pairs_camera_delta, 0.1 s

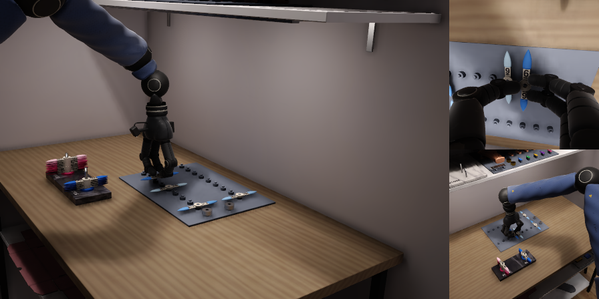R -184 76 1438, 3 98 21, -59 -16 79, 9, tips 0 -17 158, 15 15 159, -15 15 159. Base. Camera 534, 3 -96 -29

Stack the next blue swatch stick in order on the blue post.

position x=-28 y=-18 z=-17 rotation rx=-0.1 ry=-0.3 rz=+0.0 grip=-9 thumb thumb_x=+0 thumb_y=+4 thumb_z=-2 index index_x=+0 index_y=-3 index_z=-1 middle middle_x=+0 middle_y=-2 middle_z=-1 | base forward=+0 left=+0 turn_left=+0.0
